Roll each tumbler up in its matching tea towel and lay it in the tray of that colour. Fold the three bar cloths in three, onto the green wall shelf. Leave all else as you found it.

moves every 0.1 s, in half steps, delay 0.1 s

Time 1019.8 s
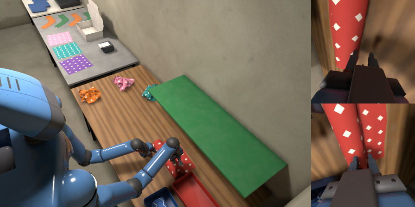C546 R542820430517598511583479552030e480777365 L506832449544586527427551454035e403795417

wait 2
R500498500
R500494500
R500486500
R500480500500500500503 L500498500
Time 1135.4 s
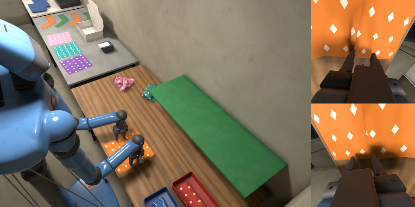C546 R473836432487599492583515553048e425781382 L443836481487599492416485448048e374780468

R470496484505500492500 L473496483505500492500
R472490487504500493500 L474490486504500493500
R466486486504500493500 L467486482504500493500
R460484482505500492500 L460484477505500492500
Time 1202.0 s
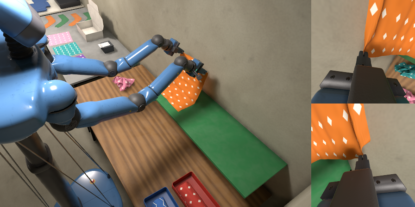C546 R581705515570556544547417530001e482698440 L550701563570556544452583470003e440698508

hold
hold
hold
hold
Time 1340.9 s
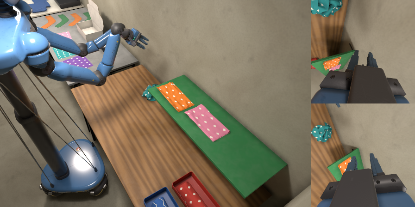C546 R489691571568560542550420532041e417722515 L487731627580561498544444571029e373720591

R503460502505500492500 L510478511451464488500
R503460502505500492500 L510478511448466489500
R503462502504500493500 L509478513449466487500
R503462502504500493500 L508480514451468488500
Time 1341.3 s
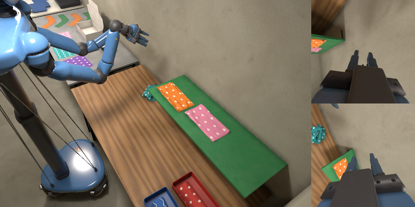C546 R490682572572554545545416529041e418720516 L489726629585553499517474595029e373719593

R502470501504500493500 L507482511460476492500
R500480500 L505486508474484493500
R500488500 L501494503486492496500
hold
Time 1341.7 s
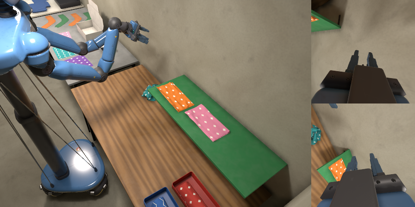C546 R490677572573550546542414527041e419717518 L491723632588547500501499600029e373719593

hold
hold
R500502500
R500506500 L500504500
R498512499e501516498 L500512500e500514500
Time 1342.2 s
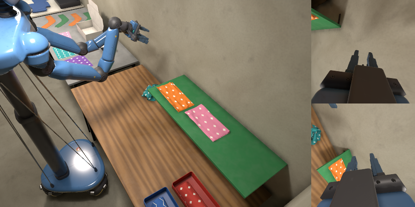C546 R490677572573550546542414527041e420717518 L491723632588547500500500600029e373719594

R498518499e500522500 L498520499e500524500
R500524500e502528501 L500524500e500528500
R500528500e500532500 L500528500e500532500
R500536500e500538500 L500538500e500538500
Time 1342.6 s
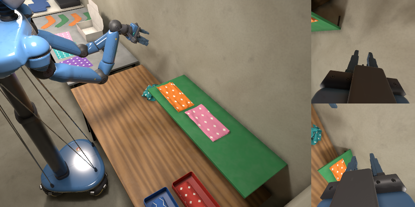C546 R490682572573550546542414527041e420721518 L491728632588547500500500600029e373723594

R500542500e499542497 L500542500e500542500
R500548500e498548496 L500546500e498544499
R500552500e496550495 L498552499e497546498
R498544499e498546496 L498546499e498544499
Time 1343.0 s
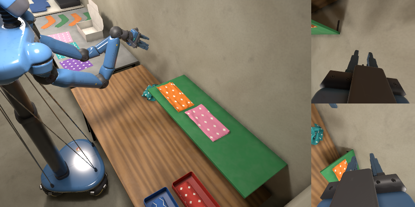C546 R490692572573550546542414527041e419730518 L491738632588547500500500600029e372732594

R498540499e499542497 L500540500e501542498
R498538499e500542500 L500538500e501540498
R500540500e500542500 L498540499e501542498
R500540500e500542500 L498538499e500542500
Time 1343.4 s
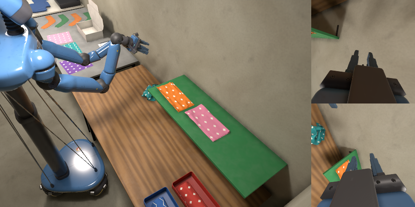C546 R490702572573550546542414527041e419740517 L491748632588547500500500600029e372742593

R500540500e501542498 L500540500e500542500
R500542500e499544497 L500542500e500542500
R500542500e499544497 L500542500e498542499
R498540499e498542499 L500540500e500542500
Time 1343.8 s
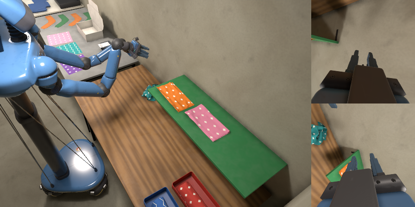C546 R490711572573550546542414527041e419749517 L491757632588547500500500600029e372751593

R498540499e498542499 L498540499e500542500
R498540499e499542497 L498540499e498542499
R500538500e501540498 L500538500e501540498
R500536500e500540500 L501538498e501540498
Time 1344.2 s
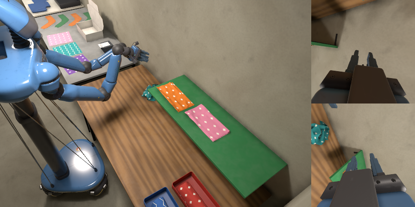C546 R490720572573550546542414527041e419759517 L491767632588547500500500600029e372760593

R500538500e500540500 L501538498e500540500
R498542499e499544497 L500540500e498542499
R498540499e499544497 L497540501e500542500
R500538500e500540500 L498540499e500542500
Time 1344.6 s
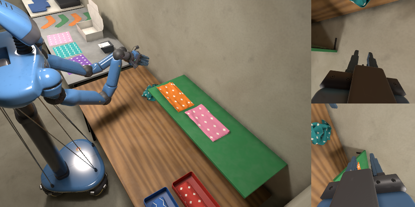C546 R490729572573550546542414527041e419768517 L491776632588547500500500600029e372769593

R500540500e501542498 L500540500e500542500
R500540500e500544500 L500540500e500542500
R500542500e499544497 L500542500e500542500
R500540500e498542499 L500540500e500540500
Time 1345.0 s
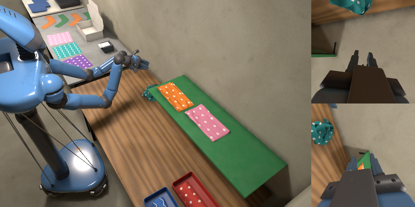C546 R490738572573550546542414527041e419777517 L491785632588547500500500600029e372778593

R498540499e499542497 L498540499e498542499
R498538499e500540500 L498536499e500540500
R498538499e500542500 L500538500e500540500
R500540500e500542500 L500540500e500542500
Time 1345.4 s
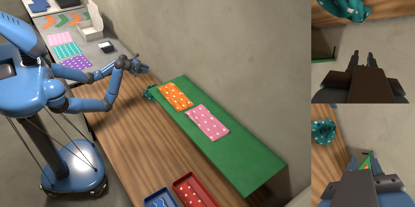C546 R490747572573550546542414527041e419786517 L491794632588547500500500600029e372787593

R500540500e500542500 L500540500e500542500
R500540500e501542498 L500542500e500542500
R500540500e499544497 L500542500e498542499
R498542499e499544497 L498542499e498542499
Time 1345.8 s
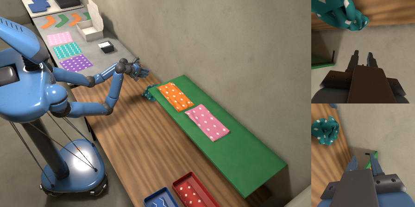C546 R490756572573550546542414527041e419795517 L491803632588547500500500600029e372796593

R498540499e499542497 L498538499e500540500
R500536500e500540500 L500536500e500540500
R500538500e500540500 L500538500e500540500
R500540500e501542498 L500540500e500540500
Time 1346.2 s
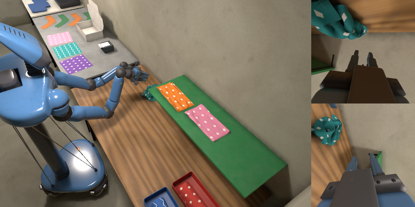C546 R490765572573550546542414527041e419804517 L491812632588547500500500600029e372805593

R500538500e500540500 L500538500e500540500
R500532500e502538501 L500532500e500540500
R498526499e505532503 L498526499e502538501
R498520499e503526502 L498520499e500528500
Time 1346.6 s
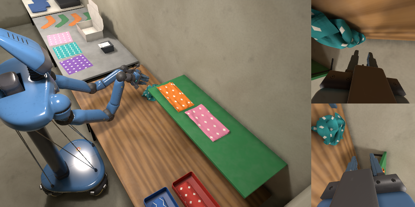C546 R490773572573550546542414527041e419812518 L491820632588547500500500600029e372814593

R500514500e500516500 L500514500e500516500
R500508500e499510497 L500508500e500508500
R498504499
hold
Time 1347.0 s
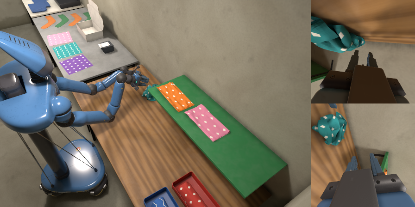C546 R490776572573550546542414527041e420816518 L491823632588547500500500600029e373819594

hold
L506508499
L512518500500498500500
L521524501
L526528500500500500497
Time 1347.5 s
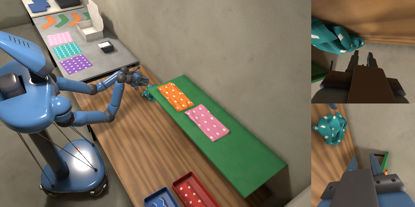C546 R490776572573550546542414527041e420816518 L492824632588547500500500600029e373818593

L528530501500500500500
L528528501
L524520499
L522516499
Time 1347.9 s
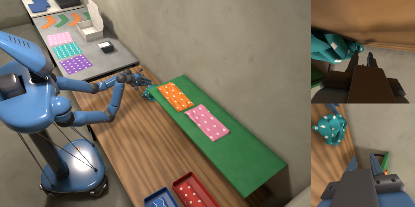C546 R490776572573550546542414527041e420816518 L498831632588547500500500600029e377814594

L519514500
L519512500
L519512500
L518510502
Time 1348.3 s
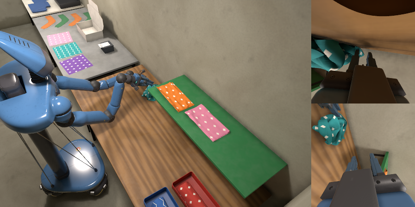C546 R490776572573550546542414527041e420816518 L503834632588547500500500600026e380808594

L513508501
L507506500
L504502498
L501500498
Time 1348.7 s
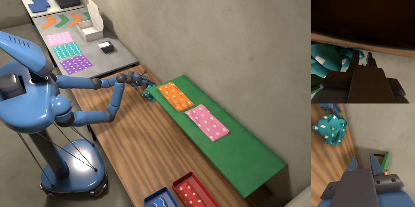C546 R490776572573550546542414527041e420816518 L506836632588547500500500600026e383803595

hold
hold
L500500500500500500475
hold
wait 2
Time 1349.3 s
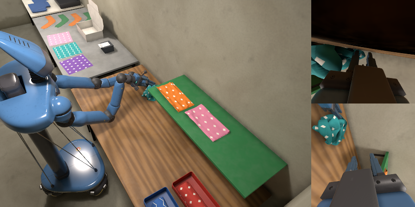C546 R490776572573550546542414527041e420816518 L506836632588547500500500600026e383802595

hold
hold
hold
hold
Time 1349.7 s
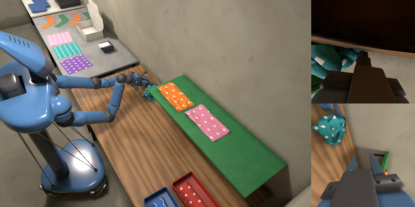C546 R490776572573550546542414527041e420816518 L506836632588547500500500600002e383802595

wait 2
L497490501
L494478499
L489468498
L488462497
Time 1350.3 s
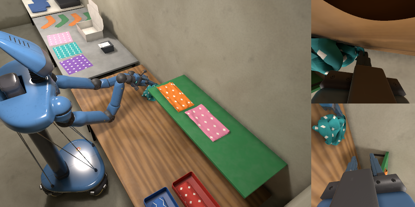C546 R490776572573550546542414527041e420816518 L505833632588547500499500600002e383804595

L486454496499498502500
L484452495500498504500
L481448493500498507500
L478444493499496509500
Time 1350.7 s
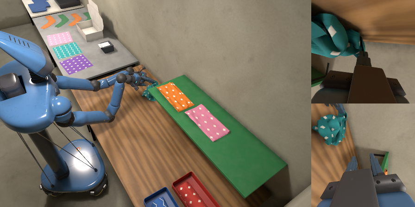C546 R490776572573550546542414527041e420816518 L502823631587549501498500600002e381808594

L476442492498494511500
L478442491500494512500
L476442490500494512500
L476442490500494512500
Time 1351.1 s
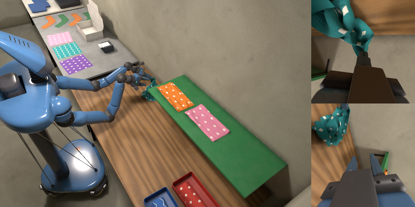C546 R490776572573550546542414527041e420816518 L497811629583556505494500600002e381807593

L473442490500496512500
L473444490498496511500
L472446487498494511500
L472446487501494510500
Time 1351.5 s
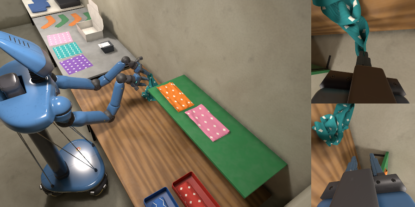C546 R490776572573550546542414527041e420816518 L491798627578563507490501600002e384804593

L479458489499496509500
L486470491499498506500
L493484496
hold
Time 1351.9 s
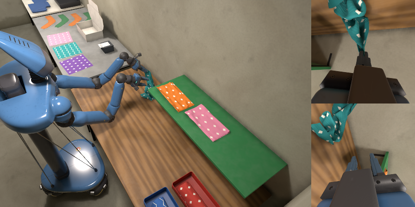C546 R490776572573550546542414527041e420816518 L487790625574567509488500599002e386800593

L500500500
hold
hold
hold
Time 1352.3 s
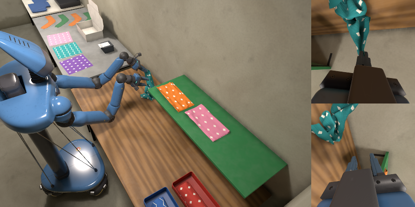C546 R490776572573550546542414527041e420816518 L487790625574567509488500599002e386800593

L500500500500498500500
hold
hold
hold
L498498499
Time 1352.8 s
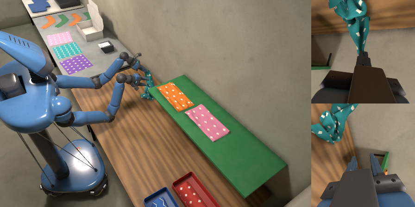C546 R490776572573550546542414527041e420816518 L487790625574567510487500599002e386800593

R500496500 L498494499
R500490500e499492497 L500490500e500490500
R498482499e499486497 L500484500e500482500
R498476499e499480497 L498476499e500478500
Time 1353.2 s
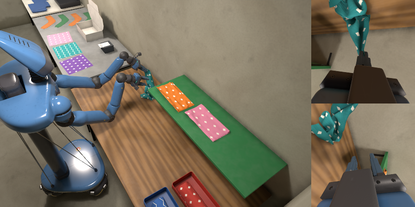C546 R490775572573550546542414527041e420815518 L487789625574567509487500599002e386799593

R498472499e499474497 L498470499e500472500
R500466500e499468497 L500464500e500464500
R500460500e501462498 L500460500e500460500
R500454500e502458501 L498454499e502456501
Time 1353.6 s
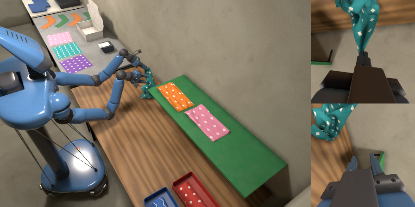C546 R490768572573550546542414527041e420809518 L487782625574567509487500599002e386792593

R498448499e503454502 L498448499e502452501
R498448499e503454502 L500448500e502452501
R500454500e502458501 L500454500e502456501
R500460500e500462500 L500458500e500460500
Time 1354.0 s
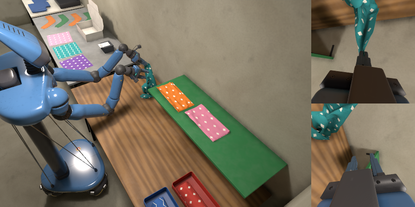C546 R490757572573550546542414527041e420799519 L487771625574567509487500599002e386782593

R500460500e499462497 L500460500e500460500
R500458500e499460497 L500460500e500460500
R498458499e499460497 L497458501e500460500
R498458499e498460499 L497456501e500458500
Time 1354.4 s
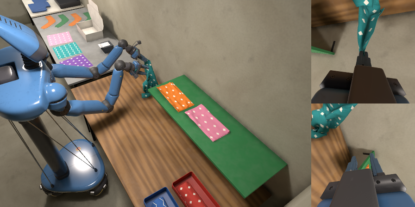C546 R490748572573550546542414527041e420790519 L487762625574567509487500599002e387773593

R498456499e500458500 L498456499e500456500
R500456500e500458500 L500456500e500456500
R500458500e499460497 L500458500e500458500
R500458500e499460497 L500456500e500458500
